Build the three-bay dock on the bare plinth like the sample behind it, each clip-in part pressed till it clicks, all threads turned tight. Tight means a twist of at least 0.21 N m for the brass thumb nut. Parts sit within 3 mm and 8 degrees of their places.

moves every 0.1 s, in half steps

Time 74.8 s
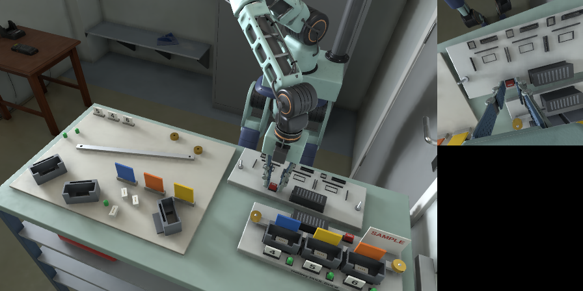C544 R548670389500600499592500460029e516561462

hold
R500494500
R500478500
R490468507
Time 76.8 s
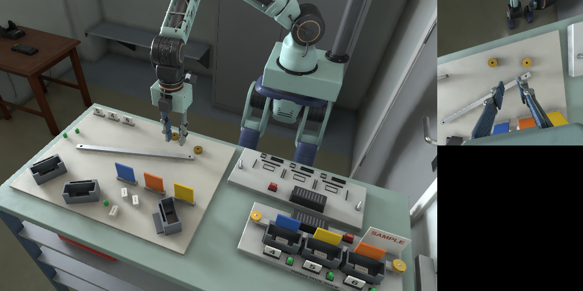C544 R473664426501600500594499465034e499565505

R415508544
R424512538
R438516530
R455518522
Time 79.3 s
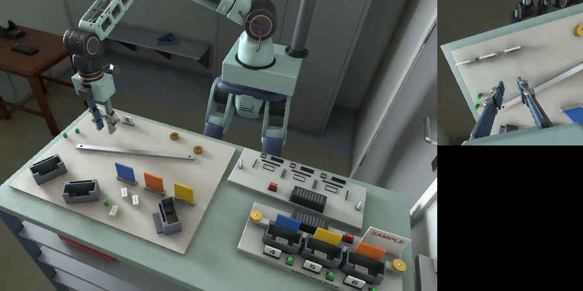C544 R416669441501600500594499465034e457573515

B506465501
B506467500
B505470500
B504473500
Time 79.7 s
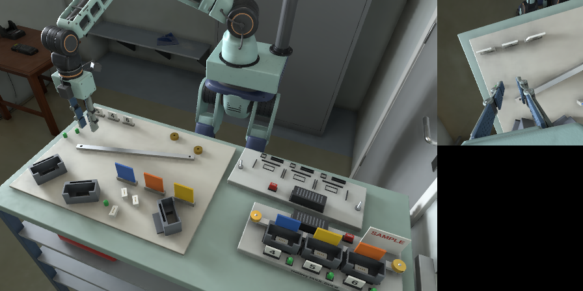C544 R402669443501600500594499465034e443573517

B504476500
B503480500
B503484500
B502489500
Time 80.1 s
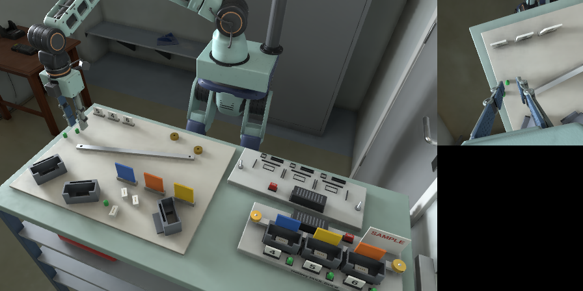C544 R394669444501600500594499465034e434573519

B501493500
hold
hold
hold
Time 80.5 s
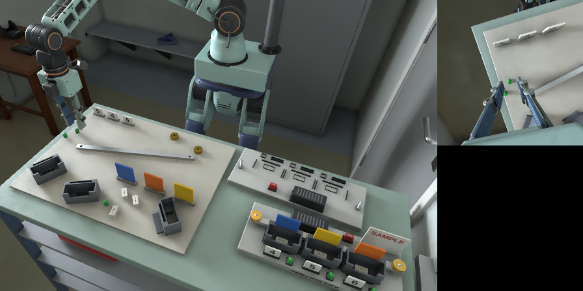C544 R393669444501600500594499465034e432573519

hold
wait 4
R497506500
R496512498
R496520498499500501500
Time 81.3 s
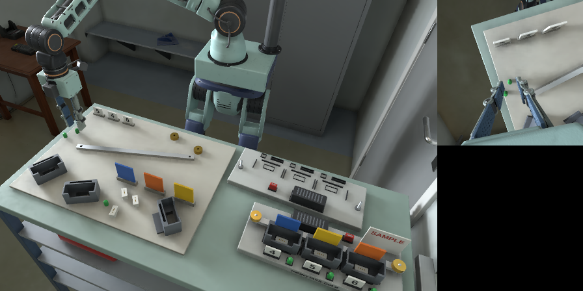C544 R392670444501600500594499465034e432573519

R499524499
R500520500
R499512499
hold
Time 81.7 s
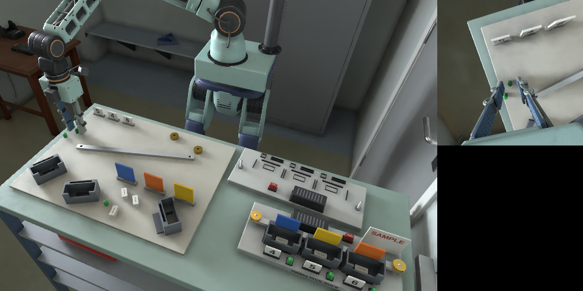C544 R392674444500600499594500465034e431575518

hold
R501500501501500501466
hold
hold
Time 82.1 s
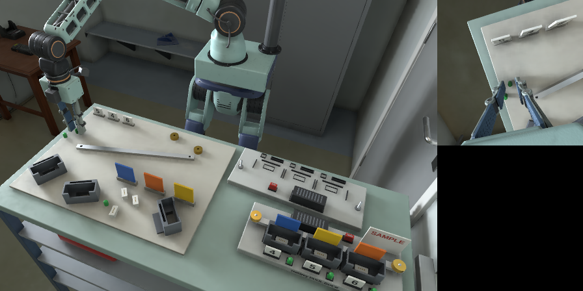C544 R392674444499600500594500465023e431575518

hold
hold
hold
hold
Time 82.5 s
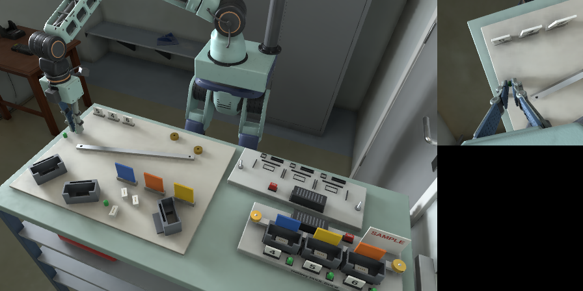C544 R392674444499600500594501465011e431575518

hold
R500484500
R504466499
R524448494
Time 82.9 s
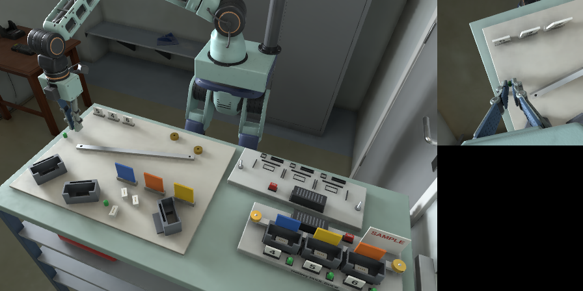C544 R392671444499600500594501465011e432573519

R550442489
R576450485
R596468480
R604484477
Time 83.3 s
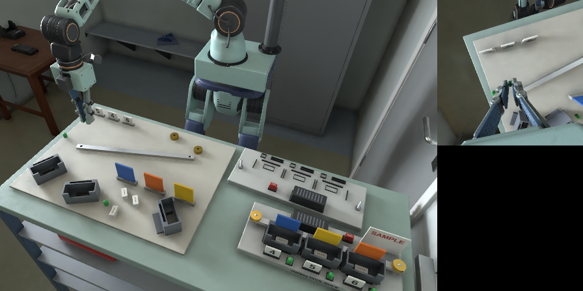C544 R407661441499600500594501465011e437563520

R606492476
R607496477500502497500
R607498477
R607500477
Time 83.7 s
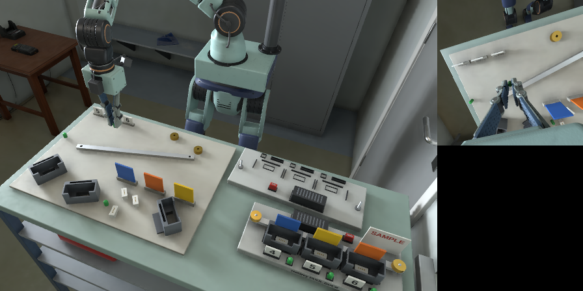C544 R430660436499600500593501465011e442555517

R606500479
R607500477
R606500476
R604500477500502497500
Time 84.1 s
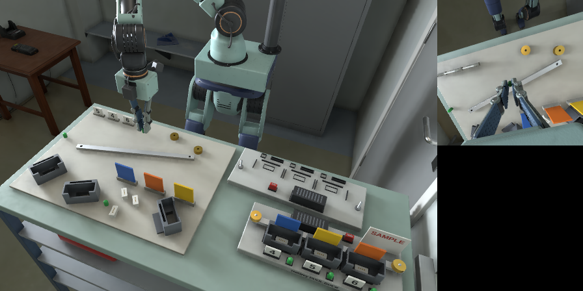C544 R454660431499600500593501465011e447550510

R604500477
R606500476500502500500
R606498476
R606498479
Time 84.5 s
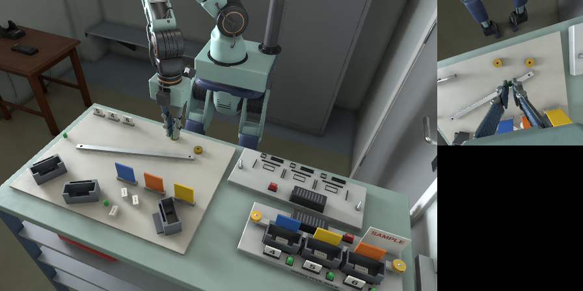C544 R477660426499600500593501463011e453545499

R606500479
R606500476
R604500474499502499500
R606500476
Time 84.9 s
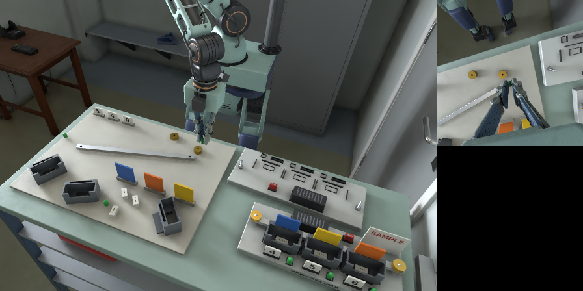C544 R500660421499600500593501463011e461543485

R604500477
R604500477
R607500477500502497500
R606498476
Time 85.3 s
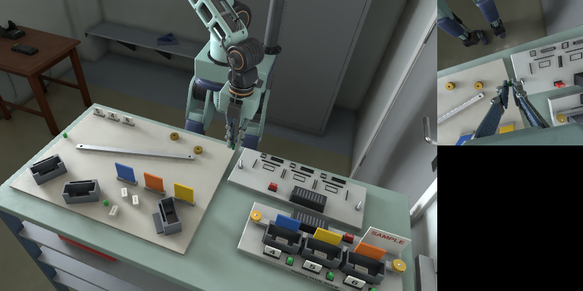C544 R523660417500600500592500462011e471544471

R604500477
R606500476
R604500477500500500500e535544432
R581500485e493582428
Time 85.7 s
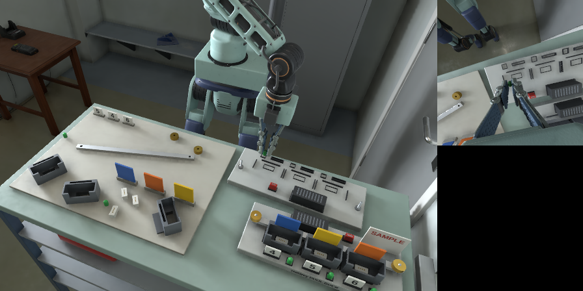C544 R546659412500600501592501461011e482550457

R557502488e461624425
R537500490e449652430
R519500491499502499500e462630450
R506500495497502500500e485566478
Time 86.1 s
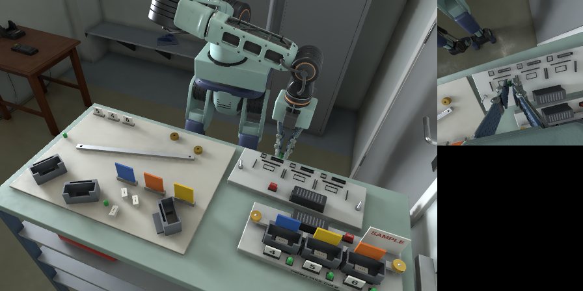C544 R555659410500600501592500461011e475577443

hold
hold
hold
R499472501e504464513
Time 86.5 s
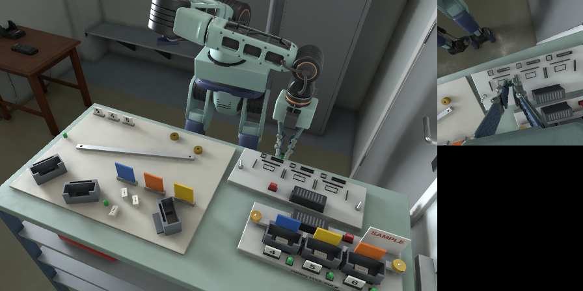C544 R555659410500600500592500460011e474579443

R499446501e506442521
R500434500
R499442499
R499462499
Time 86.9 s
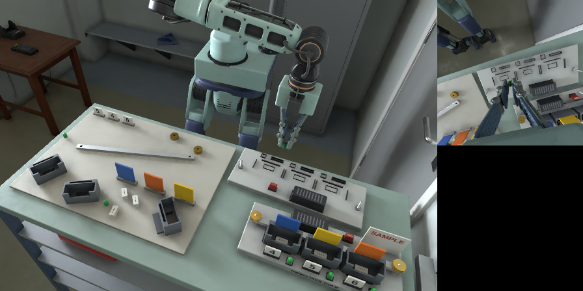C544 R555647410500600500592500460011e475569447

R500486500
hold
hold
R499488501
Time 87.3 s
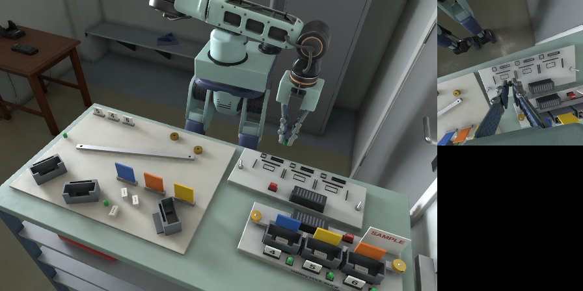C544 R555645410500600500592500460011e476568447

R494476508
R475472529
R457484548e453490538
R455522552501500499500e448508532
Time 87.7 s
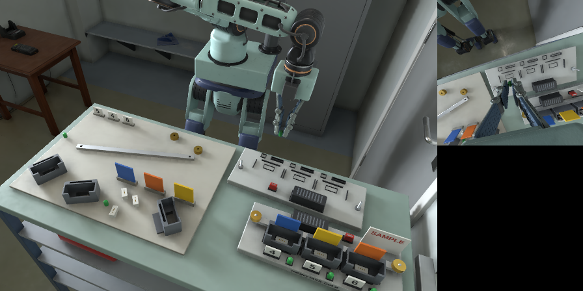C544 R550641415500600499592499460011e470565452

R466566543e460524515
R479590525e475532499
R490590512e486536488
R495576507e495532486
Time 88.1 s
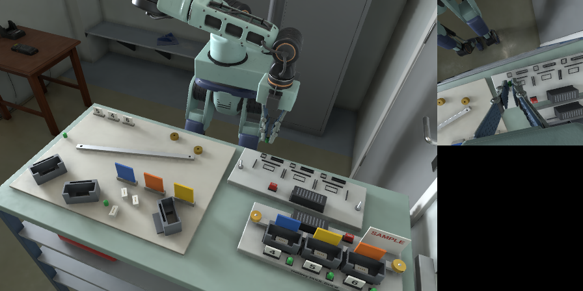C544 R545657422500600500592500461011e464571453

R498562504e496526487
R500542503
R500524500
R501510499
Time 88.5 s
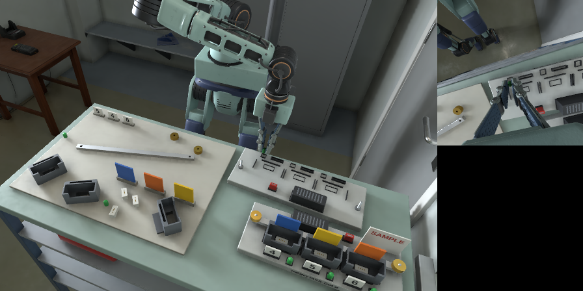C544 R545667422500600500592500460011e464575451

R500504500
hold
hold
hold
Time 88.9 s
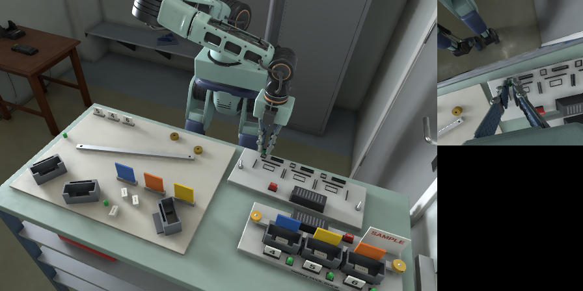C544 R545668422501600500592500460011e464576451

R500504500
R501510501
R501514501
R501514501
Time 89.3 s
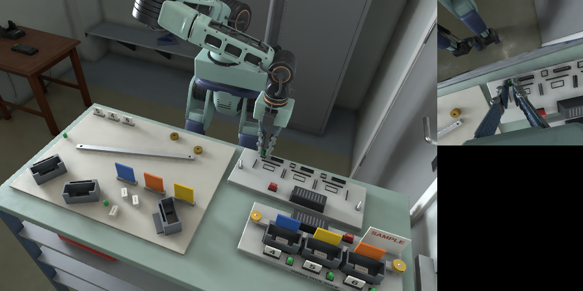C544 R545670422500600500592500460011e464576450

R500512500
R500510500
R500506500
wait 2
R500510500
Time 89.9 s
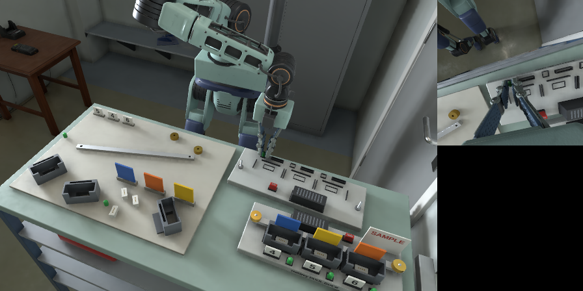C544 R545671422500600500592500461011e464577450

R500514500
hold
R500512500500502500500
hold
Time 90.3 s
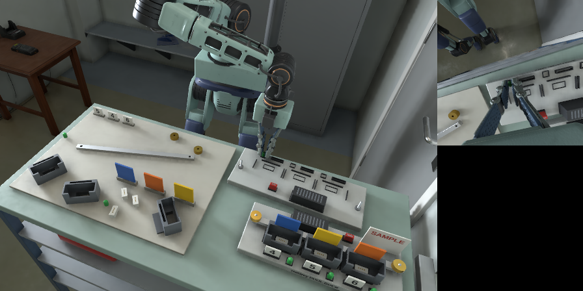C544 R545671422500600500592499460011e465577450

hold
R500508500
R500502500
R500498500
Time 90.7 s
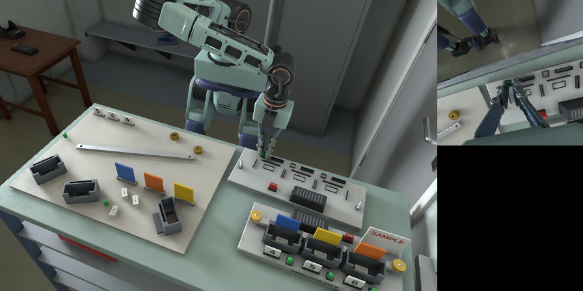C544 R545671422500600500592500460011e464577450

R500496500
hold
R500494500
hold
hold
R500500500
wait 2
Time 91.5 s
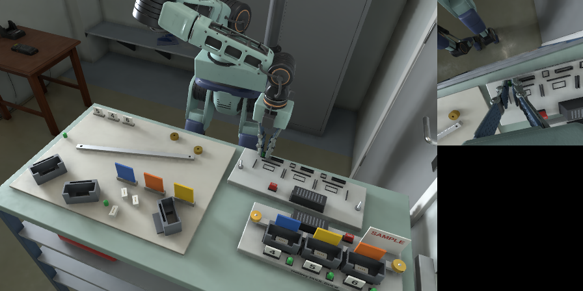C544 R545671422501600500592500460011e464577450

hold
R500500500500500500510
hold
hold
hold
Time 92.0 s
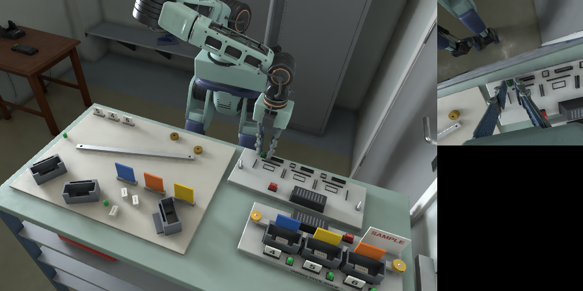C544 R545671422501600500592499460021e464577450

R500494500
R500478500
R499456501
R496430501e493470522
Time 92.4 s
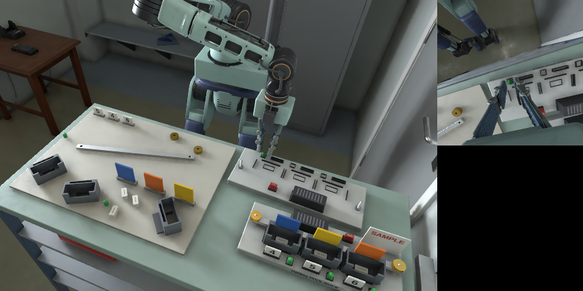C544 R545666422501600500592499460021e464574452

R489412502e487464531
R477402508e479460542
R461404514500498500513e470464553
R441414519e458474563
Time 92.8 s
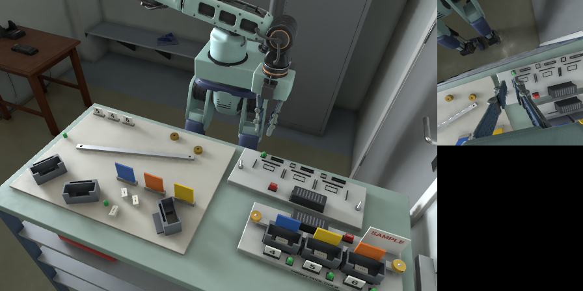C544 R540646424501600499592499460023e460566461

R424432527501498501500e446484574
R410454532501498501500e439498581
R401472534501496501500e434512585
R397488535503496500500e434524588
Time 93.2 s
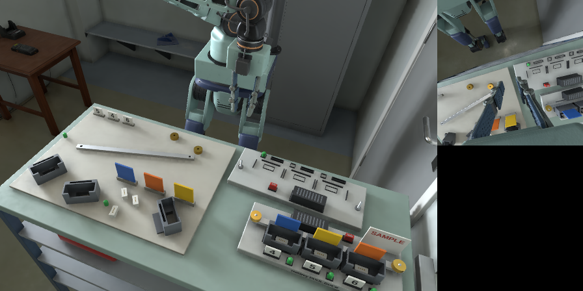C544 R522635430501600499593499462034e446565478

R398498537503496500500e441530590
R400502536501496501500e454518597
R408502533e472496599
R424500529
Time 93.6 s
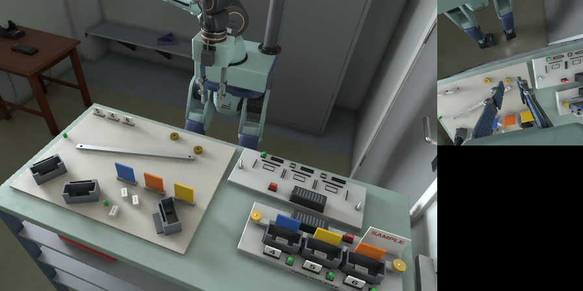C544 R500635438501600499594498465034e436569499

R443500520501498501500
R460500513
R477500508
R490500504
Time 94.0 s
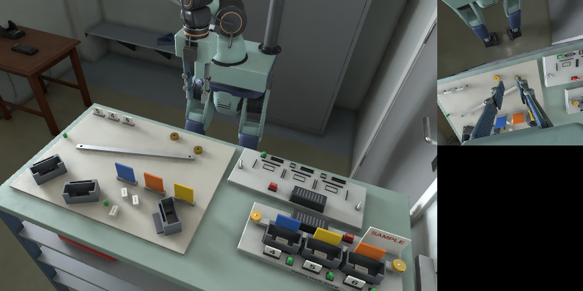C544 R491634441501600500594499465034e434570509

hold
hold
hold
hold
R497496500
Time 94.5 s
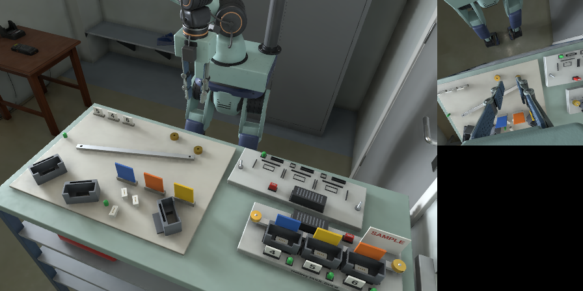C544 R491635441501600500594499465034e434570509

R494492500
R490486501497500500500e504490516
R484480501496500501500e507480526
R483474502496500501500e510474532
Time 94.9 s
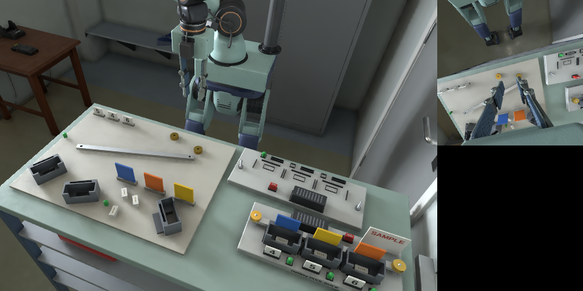C544 R488632441500600498594499466034e434568512

R480470502496500501500e514470536
R479466503496500501500e517468542
R476460506494498503500e524462549
R474456505494498503500e529458552
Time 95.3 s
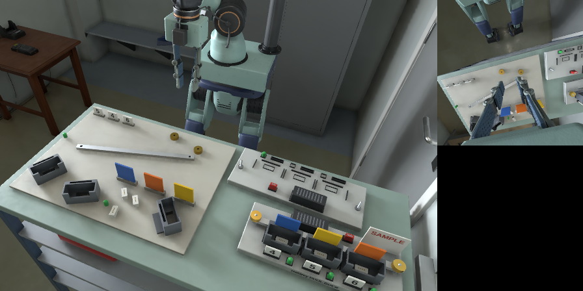C544 R484624442499600494594499466034e438561521

R473452506493498501500e536454554
R474450507493498504500e540452555
R476446509491496505500e550450554
R478446509493496507500e559448552
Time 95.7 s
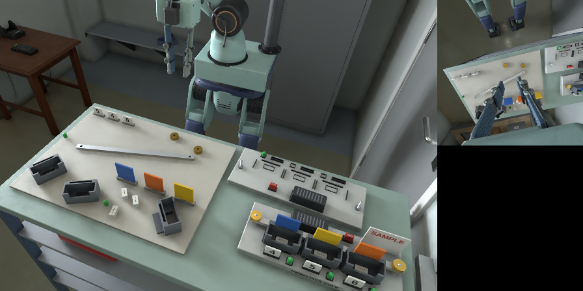C544 R478613444497599488595499468034e447551533

R480446508493494507500e566446548
R481444504494494508500e572444543
R486446502495492510500e579446536
R489448500495492510500e587448529
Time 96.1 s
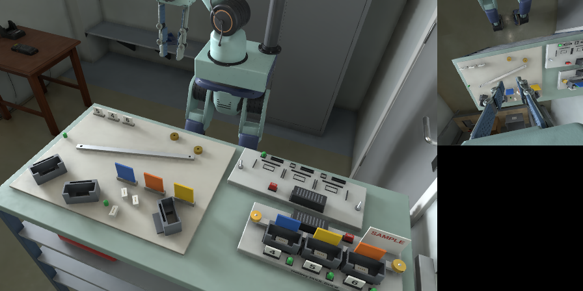C544 R474601445492598483596503473034e463539543

R492450497495490510500e591448519
R493456493498488510500e595450508
R495462486500488511500e595452494
R494468479501488513500e594456481
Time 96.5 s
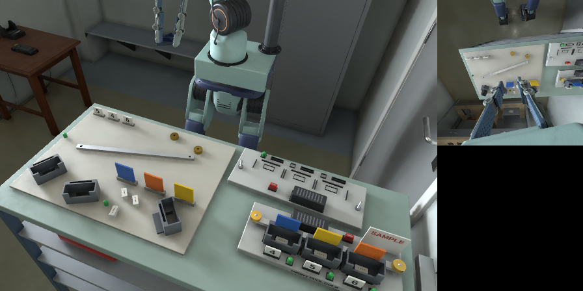C544 R473591443486597480598510481034e483528545

R494476473502486511500e592460470
R491486467504484510500e585466457
R487496463505484509500e577472445
R480504458507486507500e568478435
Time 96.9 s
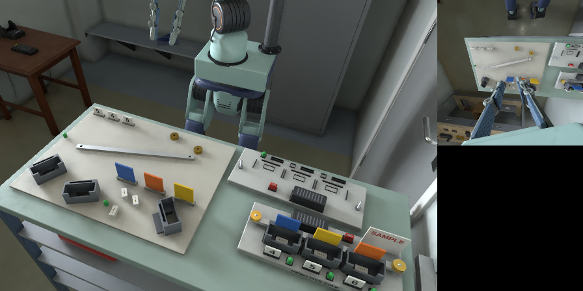C544 R471588436480596481598519492034e501521536

R469508458507492507500e557482426
R454510459508498509500e544488418
R441514462508504509500e527494415
R428520466508510506500
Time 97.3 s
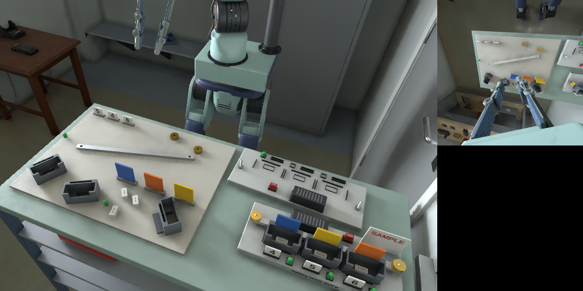C544 R461590427475596487597524496034e511518518

R421526470508512503500
R416534474508510503500e488512413
R416542480510510502500e472516420
R411550487507510499500e459520426
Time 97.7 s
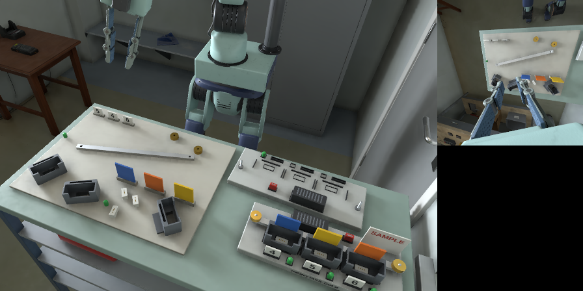C544 R444597421473596497596526490034e508521498

R413556491506508497500e452524433
R412562499506510495500e444528440
R415564505505510493500e438530448
R415566511503508492500e434532461
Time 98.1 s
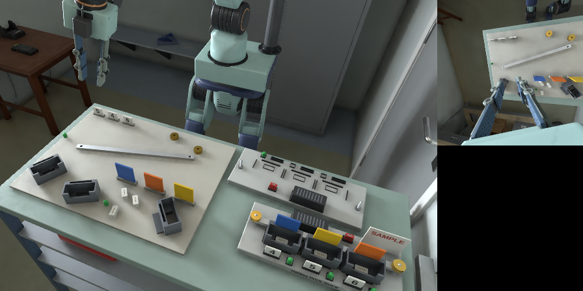C544 R425611421478597504596522484034e496527484

R419566515500508492500e432534470
R423566520499510490500e431536479
R430566524499510490500e433536486
R434564528498508491500e434534493
